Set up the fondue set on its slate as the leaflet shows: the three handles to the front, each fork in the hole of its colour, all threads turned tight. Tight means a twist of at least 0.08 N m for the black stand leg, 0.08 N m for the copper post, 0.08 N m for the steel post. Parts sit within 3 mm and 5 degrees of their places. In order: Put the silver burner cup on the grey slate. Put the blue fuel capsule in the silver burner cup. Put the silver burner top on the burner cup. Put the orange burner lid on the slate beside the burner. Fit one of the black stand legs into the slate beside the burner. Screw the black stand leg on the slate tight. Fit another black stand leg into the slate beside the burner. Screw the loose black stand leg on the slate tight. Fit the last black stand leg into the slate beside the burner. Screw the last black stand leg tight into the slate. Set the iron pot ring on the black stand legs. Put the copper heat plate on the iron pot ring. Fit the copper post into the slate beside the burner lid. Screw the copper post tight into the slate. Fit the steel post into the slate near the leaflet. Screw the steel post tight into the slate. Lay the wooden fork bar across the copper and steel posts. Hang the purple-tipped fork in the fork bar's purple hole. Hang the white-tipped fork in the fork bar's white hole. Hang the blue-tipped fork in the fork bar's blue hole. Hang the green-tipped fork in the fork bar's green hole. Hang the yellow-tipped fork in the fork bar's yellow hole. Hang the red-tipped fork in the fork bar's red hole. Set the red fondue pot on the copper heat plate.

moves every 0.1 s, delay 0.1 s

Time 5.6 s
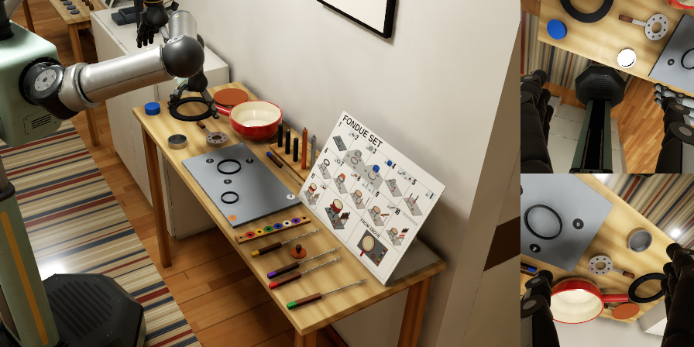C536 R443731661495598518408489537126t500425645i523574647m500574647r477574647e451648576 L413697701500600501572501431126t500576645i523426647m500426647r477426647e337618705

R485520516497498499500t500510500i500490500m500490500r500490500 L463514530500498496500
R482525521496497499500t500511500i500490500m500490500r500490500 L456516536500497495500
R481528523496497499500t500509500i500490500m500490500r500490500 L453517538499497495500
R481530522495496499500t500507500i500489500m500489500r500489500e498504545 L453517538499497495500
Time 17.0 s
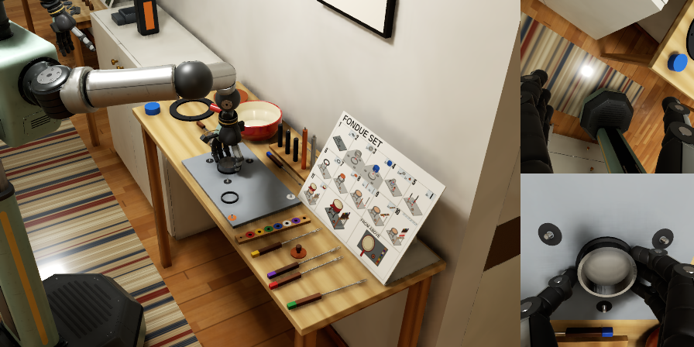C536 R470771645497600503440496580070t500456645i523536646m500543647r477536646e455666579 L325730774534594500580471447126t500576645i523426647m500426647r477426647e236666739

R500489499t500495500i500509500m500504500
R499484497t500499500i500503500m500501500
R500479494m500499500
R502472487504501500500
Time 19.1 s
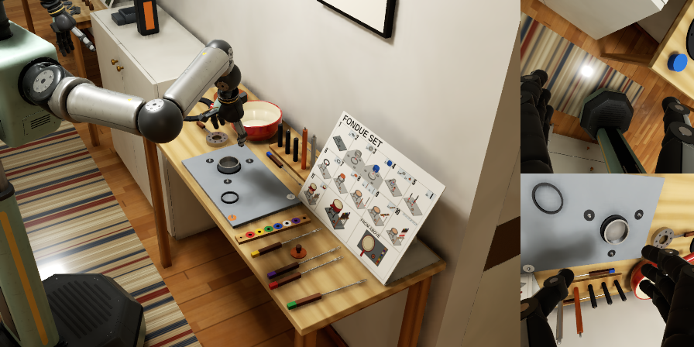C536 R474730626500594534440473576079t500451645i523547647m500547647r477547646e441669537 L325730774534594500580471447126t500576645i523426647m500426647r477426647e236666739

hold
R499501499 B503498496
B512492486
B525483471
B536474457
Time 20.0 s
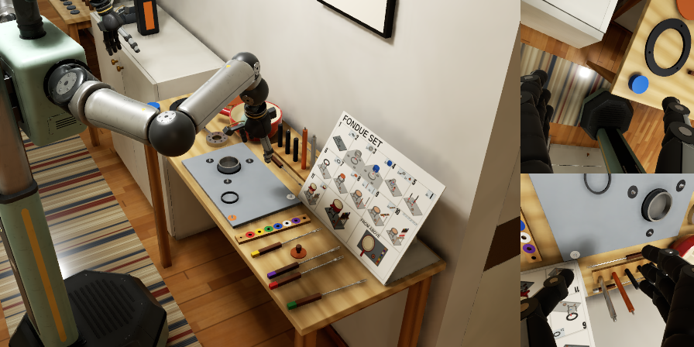C536 R498731603505594533454473584079t500451645i523547647m500547647r477547646e451669521 L375730773533594495570471435126t500576645i523426647m500426647r477426647e281665753

B528479465
B517488478
hold
hold
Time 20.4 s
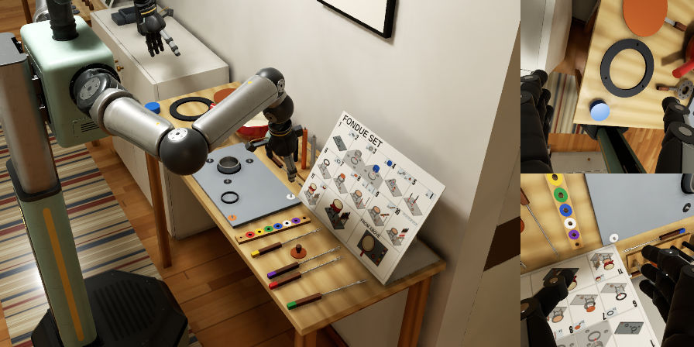C536 R512731585508594533463472589079t500451645i523547647m500547647r477547646e455669508 L408730768532594491563472428126t500576645i523426647m500426647r477426647e312666758

hold
hold
hold
hold
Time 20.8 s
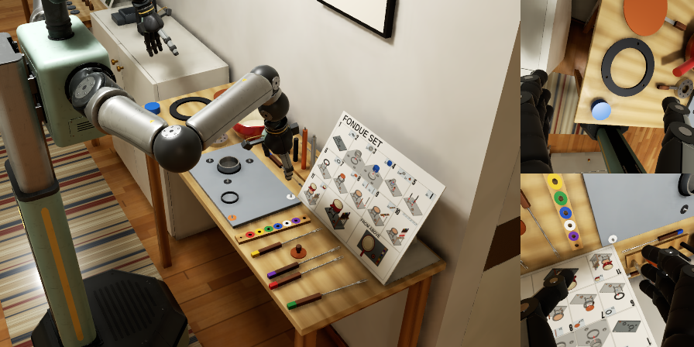C536 R510730585509594533463473589079t500451645i523547647m500547647r477547646e455669508 L406730768533594491563471428126t500576645i523426647m500426647r477426647e312666758

hold
hold
hold
hold
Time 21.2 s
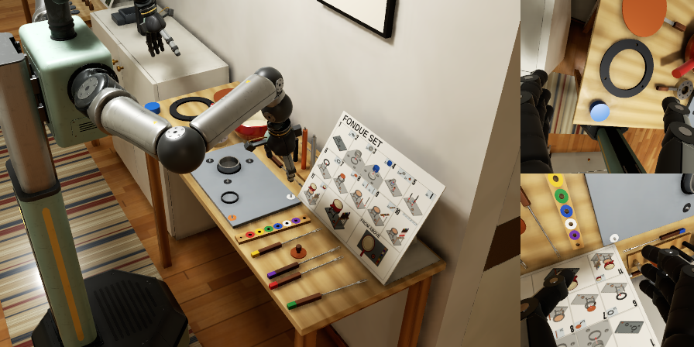C536 R512731585509594533463473589079t500451645i523547647m500547647r477547646e456669508 L408730768533594491563471428126t500576645i523426647m500426647r477426647e313666758

L497507494501501501500t500497500i500503500m500503500r500503500
L494514488501502502500t500494500i500506500m500506500r500506500
L491520483503504504500t500491500i500509500m500509500r500509500
L489523480505507507500t500489500i500510500m500510500r500510500
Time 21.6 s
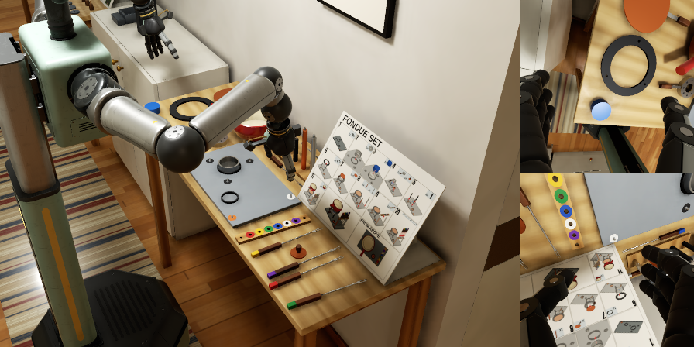C536 R512731585509594533463473589079t500451645i523547647m500547647r477547646e456669508 L407733766531595491562473426126t500573645i523429647m500429647r477429647e312667758

L488526476506510509500t500490500i500511500m500511500r500511500
L488529474506511510500t500492500i500511500m500511500r500511500
L487530474506511511500t500494500i500511500m500511500r500511500
L487529475506511511500t500494500i500511500m500511500r500511500
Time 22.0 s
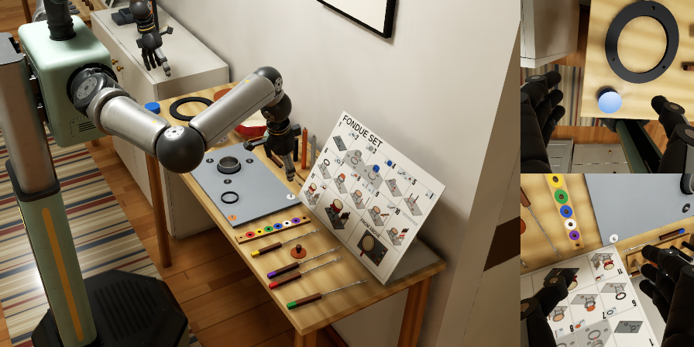C536 R512731585509594533463473589079t500451645i523547647m500547647r477547646e456669508 L402744756518598496554487417102t500562645i523442647m500442647r477442647e316665759

L488529475505511511500t500494500i500504500m500504500r500504500
L488527477503510510500t500493500i500504500m500504500r500504500
L490524480502507507500t500492499i500503500m500503500r500503500
L492521485501503503500t500500499i500502500m500502500r500502500
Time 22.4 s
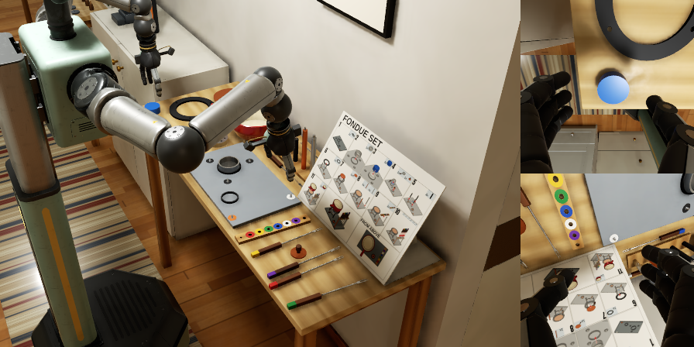C536 R512731585509594533463473589079t500451645i523547647m500547647r477547646e456669508 L397755747504600501543500410088t500556646i523450647m500450647r477450647e329661761

L494518492t500492500i500507500m500507500r500507500
L496515497500500500500t500500499i500501500m500501500r500501500e502509502
L498509499t500496500
Lt500493500i500502500m500502500r500502500
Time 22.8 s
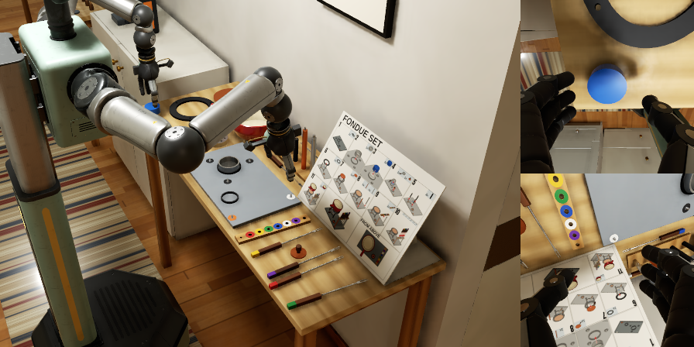C536 R512730585509594533463473589079t500451645i523547647m500547647r477547646e456669508 L394764741499600503538503408077t500550645i523455647m500455647r477455647e333663762

Lt500498500i500499500m500499500r500499500
hold
hold
hold
L500501501
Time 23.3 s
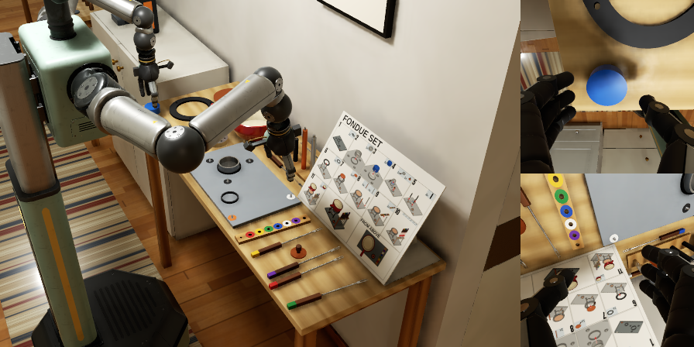C536 R512731585509594533463473589079t500451645i523547647m500547647r477547646e456669508 L394764741499600503538503408076t500548645i523454647m500454647r477454647e333664762

L500502501
hold
hold
hold
L497510500
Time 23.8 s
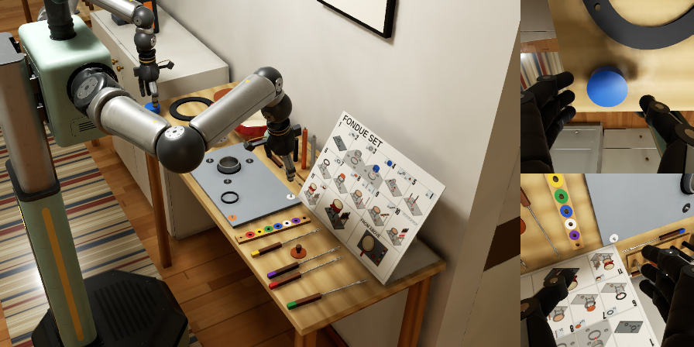C536 R512731585509594533463473589079t500451645i523547647m500547647r477547646e456669508 L394765742499600503538503408076t500548645i523454647m500454647r477454647e333664763

L495519500501501500500e502512501
L496520500e501513502
L498517500500500500500e503512501
L499510500
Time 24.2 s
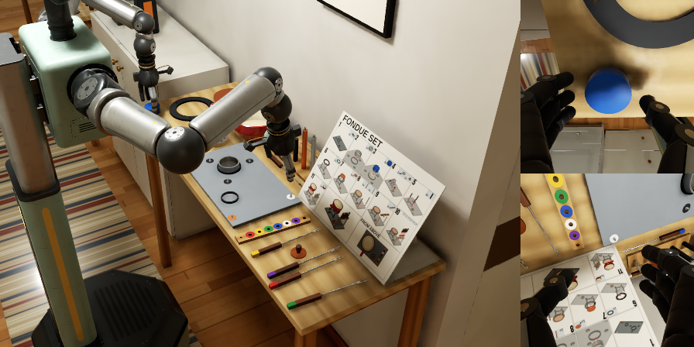C536 R512731585509594533463473589079t500451645i523547647m500547647r477547646e456669508 L393771742498600504538504407076t500548645i523454647m500454647r477454647e333668763

hold
hold
hold
Lt500499500i500501500m500501500r500501500
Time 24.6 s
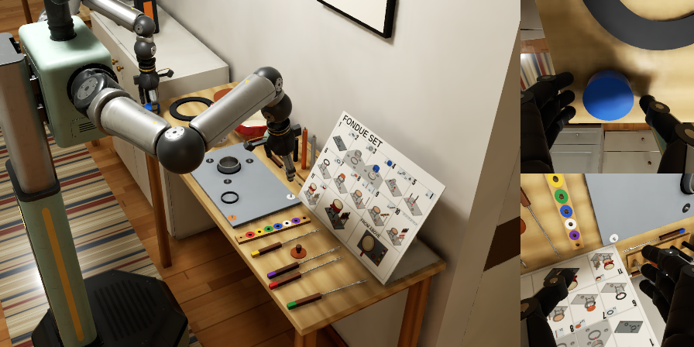C536 R512731585509594533463473589079t500451645i523547647m500547647r477547646e456669508 L393773742499600503538504408076t500548645i523454647m500454647r477454647e333670763

Lt500495500i500505500m500505500r500505500
Lt500492500i500508500m500508500r500508500
Lt500489500i500511500m500511500r500511500
Lt500489500i500512500m500512500r500512500
Lt500489500i500512500m500512500r500512500
Lt500499500i500501500m500501500r500501500
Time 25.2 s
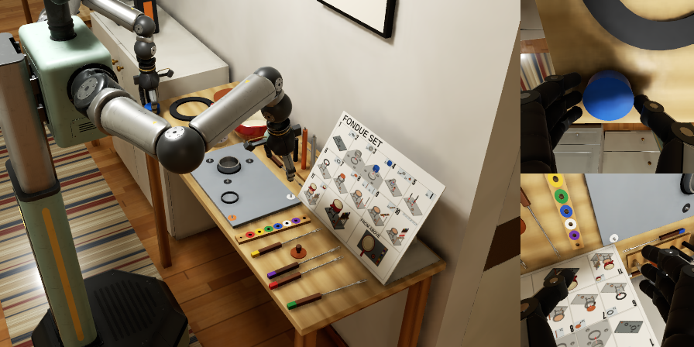C536 R512731585509594533463473589079t500451645i523547647m500547647r477547646e456669508 L393773742499600503538504408057t500539645i523464647m500464647r477464647e333670763

Lt500495499i500500499m500502499r500500499
Lt500491498i500501499m500505498r500501499
Lt500488498i500504499m500508499r500504499
L499500500m500508499
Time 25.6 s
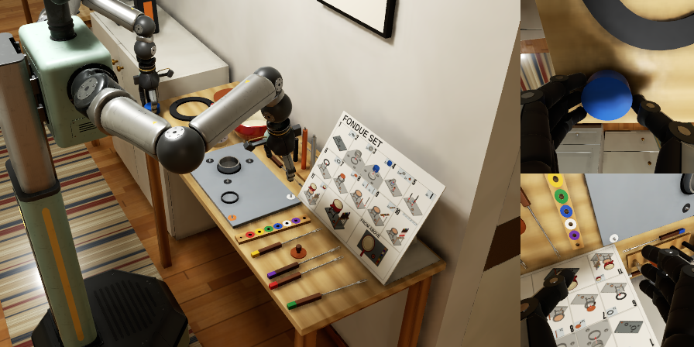C536 R512731585509594533463473589079t500451645i523547647m500547647r477547646e456669508 L393773742499600503538504408054t500535645i523469646m500464647r477469646e333670763

L499496500t500487497i500506499m500513498r500505499
L500491498t500488498m500515498r500505500
L504488493i500507499
L511488486r500503500
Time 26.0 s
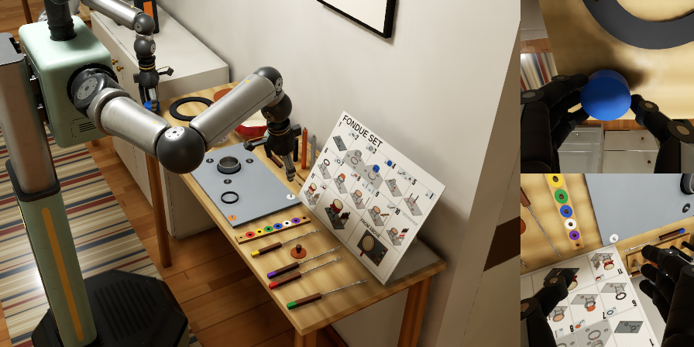C536 R512731585509594533463473589079t500451645i523547647m500547647r477547646e456669508 L394770741499600503538504408053t500534645i523470646m500464647r477472646e333669763

L521491473500502500500
L530495461500505500500
L536496454500508500500
L537496453499509500500e564487486
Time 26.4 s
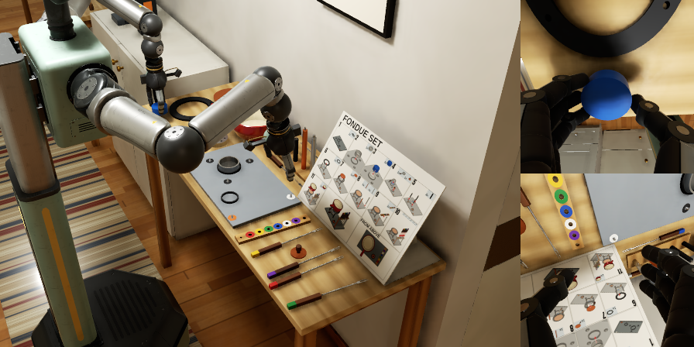C536 R512731585509594533463473589079t500451645i523547647m500547647r477547646e456669508 L404767728499600504533504406053t500535645i523471646m500464647r477473646e347665763

L537495451499510500500e564487481
L536495452500511500500e561491477
L536496452500512499500e557494473
L537496453499511499500e552494469
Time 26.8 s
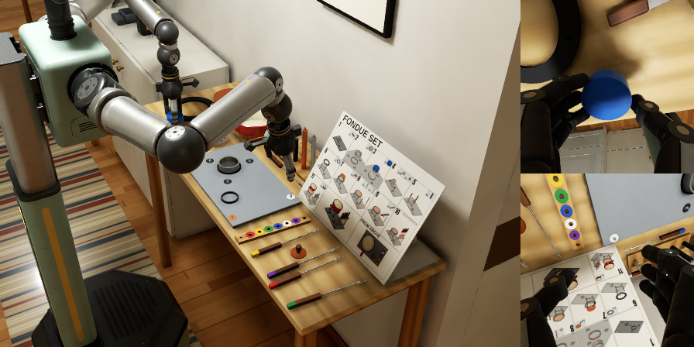C536 R512731585509594533463473589079t500451645i523547647m500547647r477547646e455669508 L421764708499600504518504402053t500535645i523471646m500464647r477473646e375661755

L536495454499511500500
L536495453499511500500
L537495452500512499500
L536496454500511499500
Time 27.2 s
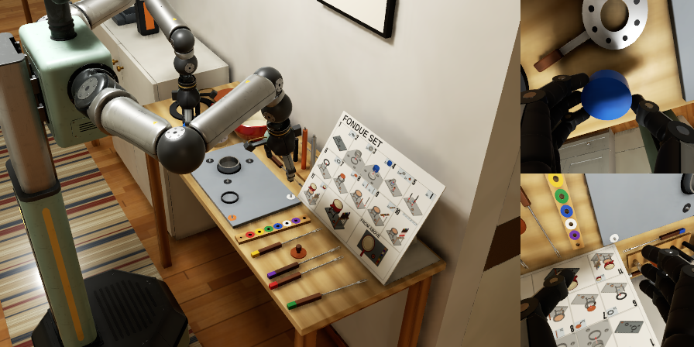C536 R512731585509594533463473589079t500451645i523547647m500547647r477547646e455669508 L438762687499600504501504400053t500535645i523471646m500465647r477473646e398660740

L535495454499511500500
L536495453499511499500
L536495453500511499500
L535496454500510499500
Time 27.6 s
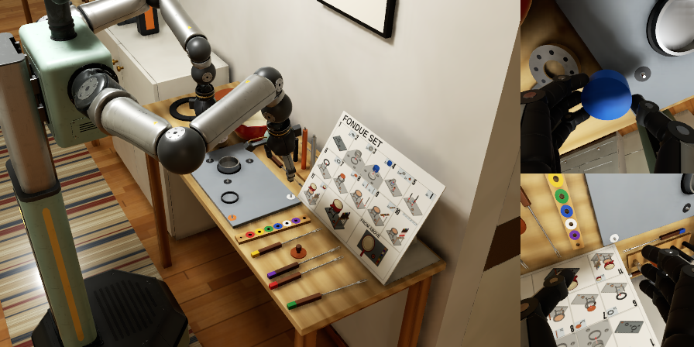C536 R512731585509594533463473589079t500451645i523547647m500547647r477547646e455669508 L454760667500600504484503401053t500535645i523471646m500465647r477473646e413659721

L534496455500508499500
L530497460500505500500
L522502471
L512508484
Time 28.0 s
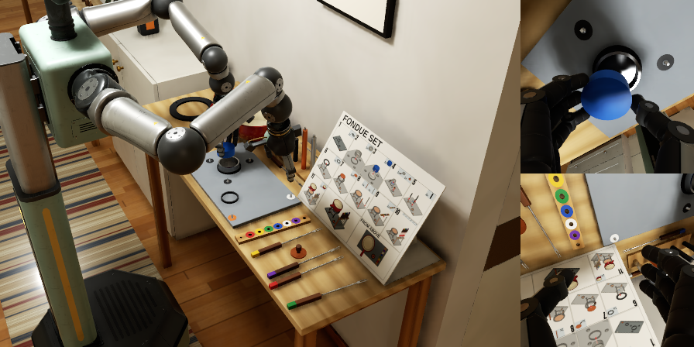C536 R512731585509594533463473589079t500451645i523547647m500547647r477547646e456669508 L469758648500600504474504404053t500535645i523471646m500465647r477473646e423660699

L504507494
L500503500
hold
L499500501500500499500
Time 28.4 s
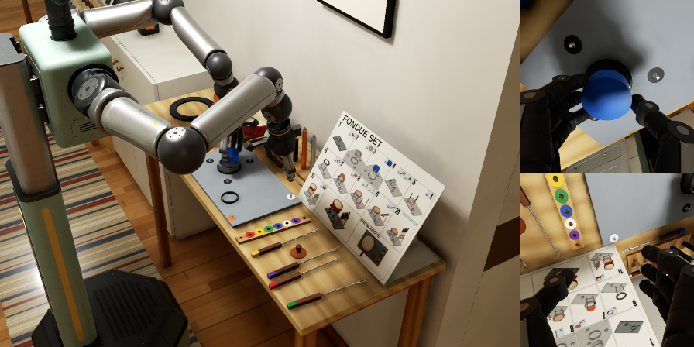C536 R512731585509594533463473589079t500451645i523547647m500547647r477547646e456669508 L471761646500600504474504404053t500535645i523471646m500465647r477473646e425662693

L499500500
hold
L498502500
L496504501
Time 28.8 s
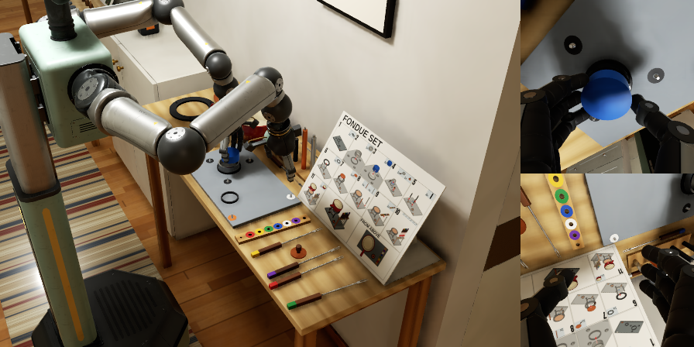C536 R512731585509594533463473589079t500451645i523547647m500547647r477547646e456669508 L471761646500600504474504404053t500535645i523471646m500465647r477473646e425662693

L496506501
L496506501
L497506500
L498506500
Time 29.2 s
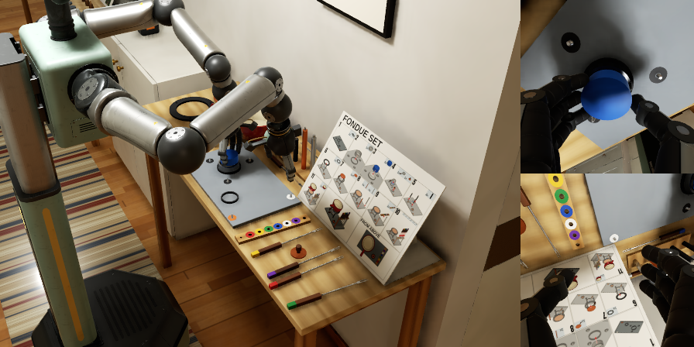C536 R512731585509594533463473589079t500451645i523547647m500547647r477547646e456669508 L470763646500600504474504404053t500535645i523471646m500465647r477473646e425663694

L498506500
L498506501
L498506501501500500500
L499506501
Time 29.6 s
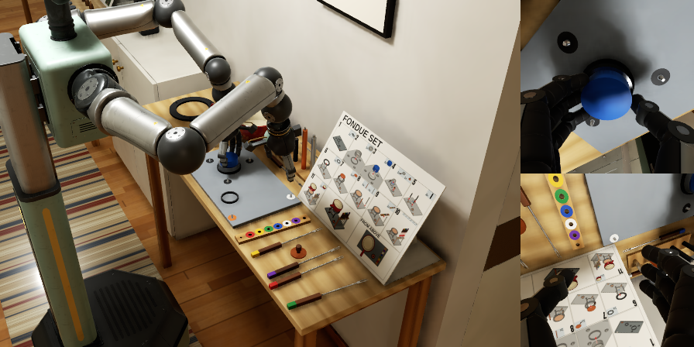C536 R512731585509594533463473589079t500451645i523547647m500547647r477547646e456669508 L470765646500600504474504404053t500535645i523471646m500465647r477473646e425665694

L499506500
L499505500
L499500500
hold
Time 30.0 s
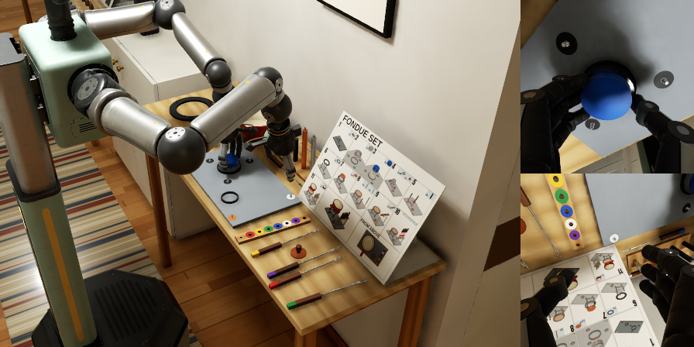C536 R512731585509594533463473589079t500451645i523547647m500547647r477547646e456669508 L470767646501600505474505404053t500535645i523471646m500465647r477473646e425666693

hold
hold
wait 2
Li500504499m500513498r500502499
Lt500494499i500502500m500506499r500501500
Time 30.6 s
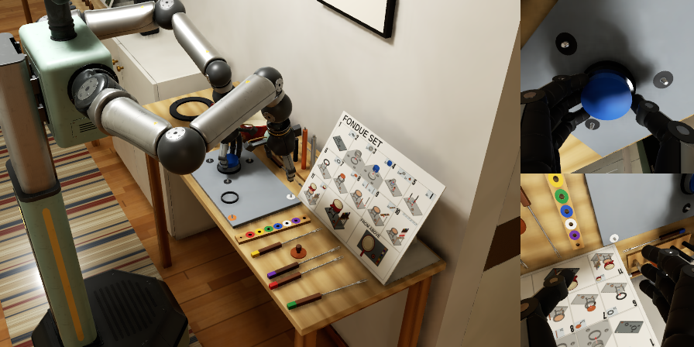C536 R512731585509594533463473589079t500451645i523547647m500547647r477547646e456669508 L470767646500600505474505404053t500535645i523471646m500465647r477473646e425666693

L498500500t500501500i500500501m500500501r500499500
Li500499500m500499500
Lt500501500r500499500
L499500501i500499500m500499500r500499500
Lt500501500i500498500m500499500r500498500
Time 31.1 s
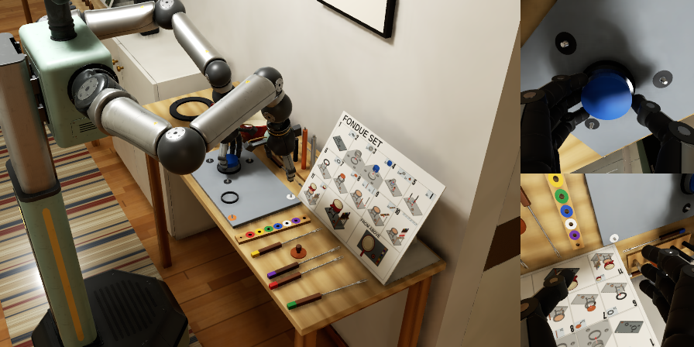C536 R512731585509594533463473589079t500451645i523547647m500547647r477547646e456669508 L470767646500600505474505404056t500536645i523470647m500463647r477472646e425666693

Lt500505500i500493500m500495500r500494500
L498499500t500510500i500489500m500492499r500487500
L498495500t500511500i500487500m500490499r500484500
L498490501t500512500i500487500m500489499r500484500
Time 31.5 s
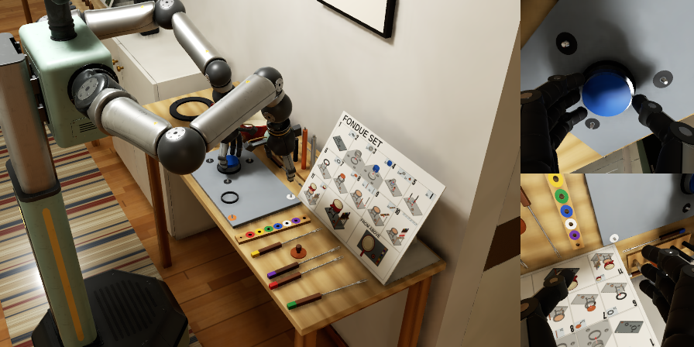C536 R512731585509594533463473589079t500451645i523547647m500547647r477547646e456669508 L470767646500600505474505404061t500538645i523466646m500460647r477469646e425665693

L493487503500499499500t500512500i500487500m500488500r500486500
L485486504499494499500t500508500m500492500
L475488507499479499500m500496500e493488520
L468492510499463499500m500501500e491483521
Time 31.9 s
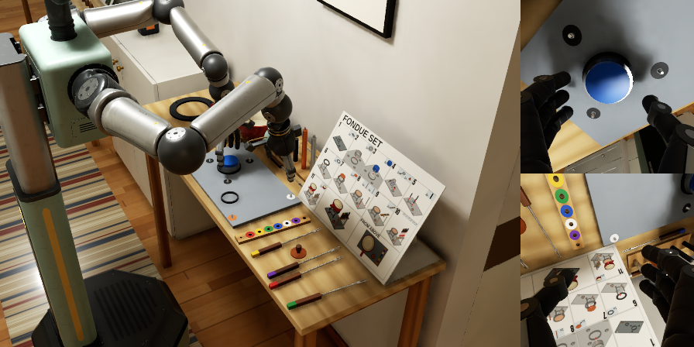C536 R512731585509594533463473589079t500451645i523547647m500547647r477547646e456669508 L467761646501600504478505403089t500553645i523449647m500446647r477450647e424662697

L468495512498453499500e491488522
L472497514498449499500r500499500e490491524
L476498519498447500500e489495525
L481499522499447500500e489502527
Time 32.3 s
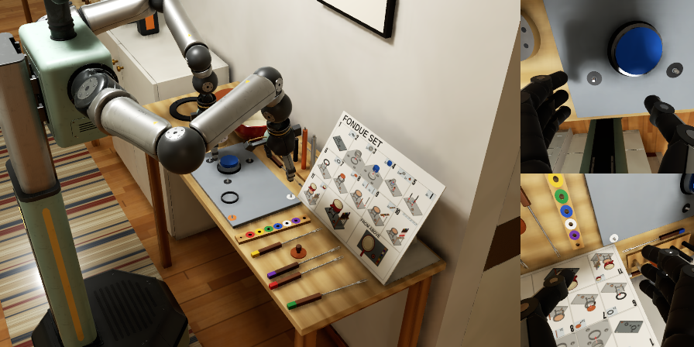C536 R512731585509594533463473589079t500451645i523547647m500547647r477547646e456669508 L455758651501600503541502409090t500554645i523447647m500447647r477448646e420657707

L486500525499446500500e488498525
L490501527498447500500e487497523
L495501529498447501500e486503526
L498503529499448501500e487511526
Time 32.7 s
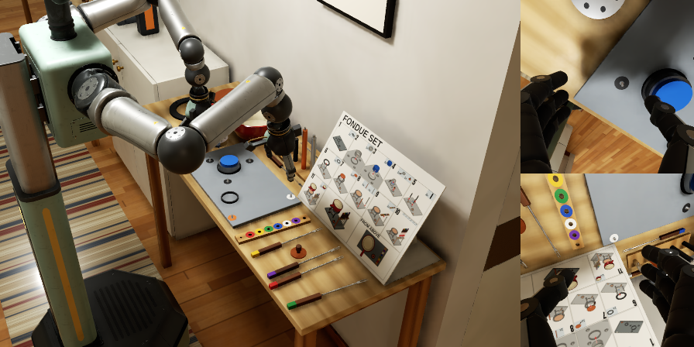C536 R512731585509594533463473589079t500451645i523547647m500547647r477547646e456669508 L448758662501600501594500466090t500554645i523447647m500447647r477447646e414657719

L502505529499447501500e488502519
L506505529499447501500e489499515
L509505527499448501500e491506514
L510506527499449501500e492511513
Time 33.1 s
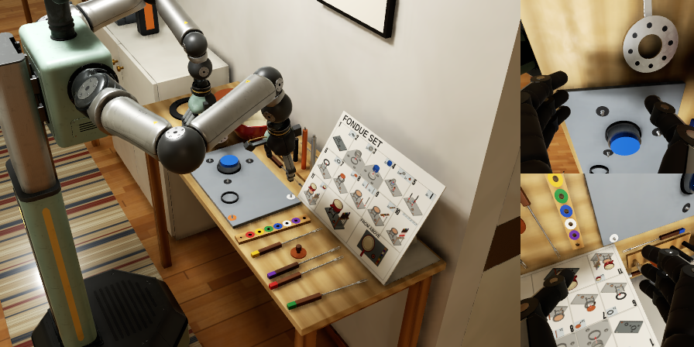C536 R512731585509594533463473589079t500451645i523547647m500547647r477547646e455669508 L449759673500600499594501534090t500554645i523447647m500447647r477447646e408659728

L513508530499452502500
L515509532500459502500
L511514526500474501500
L506516515500490500500
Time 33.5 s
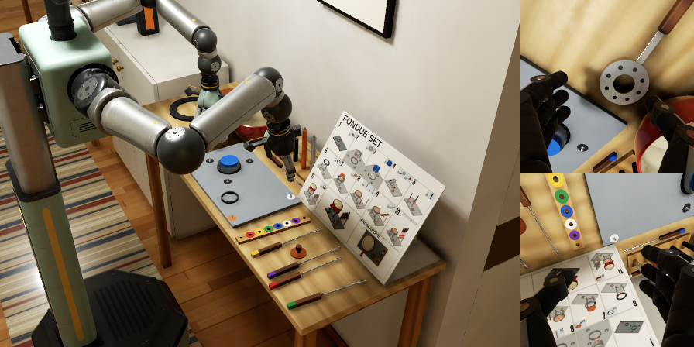C536 R512731585509594533463473589079t500451645i523547647m500547647r477547646e455669508 L455762687499600497540504592090t500554645i523447647m500447647r477447646e405665734

L502512507
hold
hold
hold
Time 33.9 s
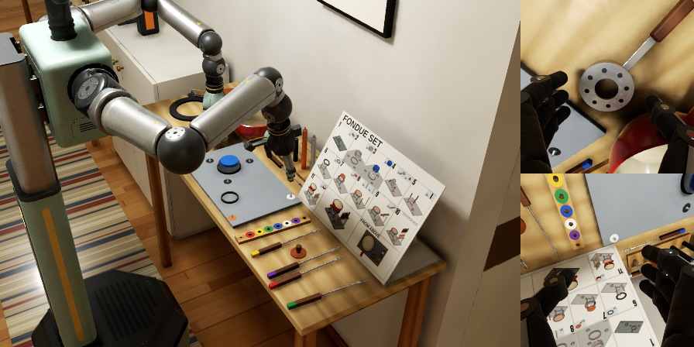C536 R512731585509594533463473589079t500451645i523547647m500547647r477547646e455669508 L458767691499600496532504595090t500554645i523447647m500447647r477447646e405668735

hold
hold
L499510499500499500500
L500519497
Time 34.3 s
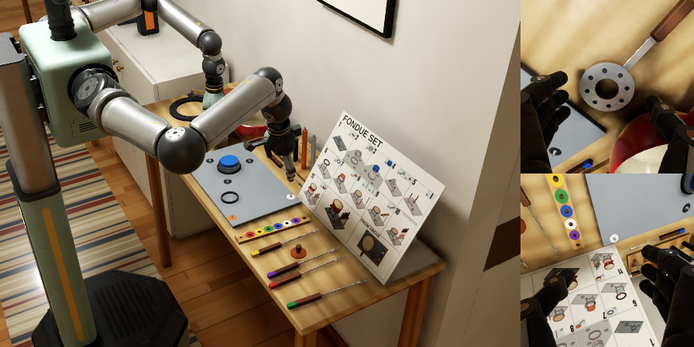C536 R512731585509594533463473589079t500451645i523547647m500547647r477547646e455669508 L458767691499600496532504595090t500554645i523447647m500447647r477447646e405668735

L499520498
L499516500
L499510500
hold
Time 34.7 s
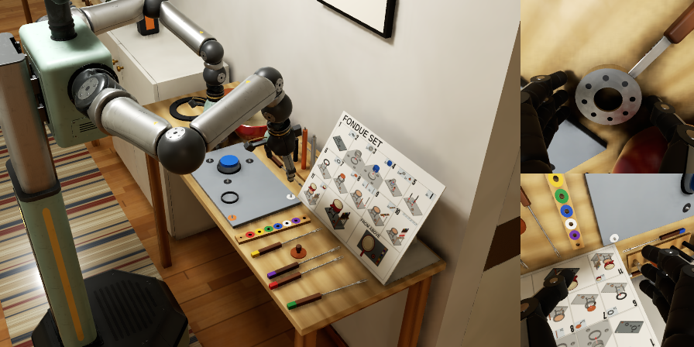C536 R512731585509594533463473589079t500451645i523547647m500547647r477547646e455669508 L458775690499600496531504595090t500554645i523447647m500447647r477447646e406673734

hold
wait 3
L498500501
hold
hold
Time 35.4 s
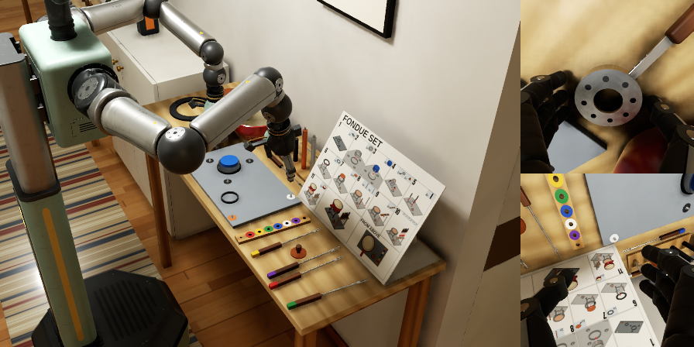C536 R512731585509594533463473589079t500451645i523547647m500547647r477547646e455669508 L458775690499600496531504595090t500554645i523447647m500447647r477447646e406673734

hold
Lt500497500i500503500m500503500r500504500
Lt500493500i500507500m500507500r500507500
Lt500490500i500510500m500510500r500510500
Lt500490500i500512500m500511500r500512500
Li500511500m500511500r500510500
Lt500506500i500505500m500499500r500505500
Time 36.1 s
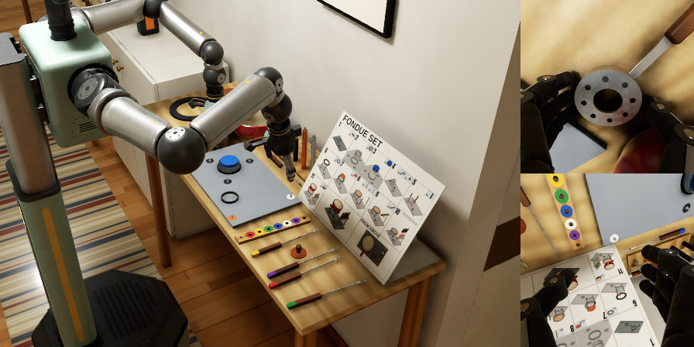C536 R512731585509594533463473589079t500451645i523547647m500547647r477547646e455669508 L458775690499600496531504595074t500547645i523456647m500455647r477457646e406673734

Lt500504500i500499500m500501500r500500501
Lt500495500i500502500m500504500r500503500
Lt500482498i500509499m500511499r500509499
Lt500475497i500513499m500514499r500513498
Lt500478497i500511498m500514498
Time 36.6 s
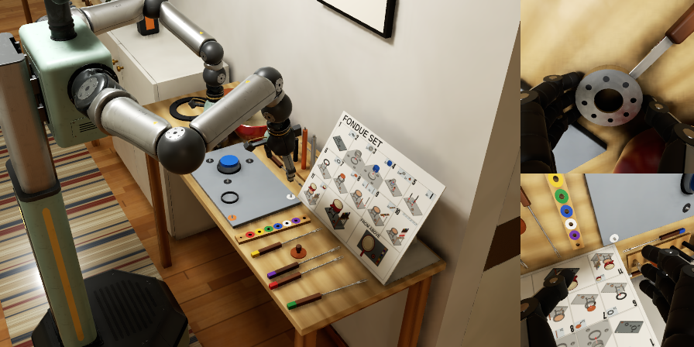C536 R512731585509594533463473589079t500451645i523547647m500547647r477547646e455669508 L458775690499600496531504595072t500547645i523462647m500457647r477463647e406673734

Lt500477496i500513498m500517498r500513498
L498498501
L499493501i500512498m500516498
L500487498500499500500
L501482492500497500500
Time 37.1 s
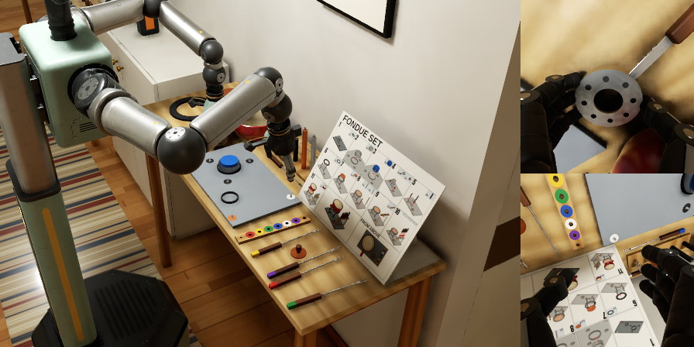C536 R512731585509594533463473589079t500451645i523547647m500547647r477547646e455669508 L458773690499600496531504595070t500546645i523464646m500458647r477464646e406672734

L504476483501488500500e507484490
L507471471501472500500e512475481
L510474463501459500500e516474473
L511481458500452500500e519485468
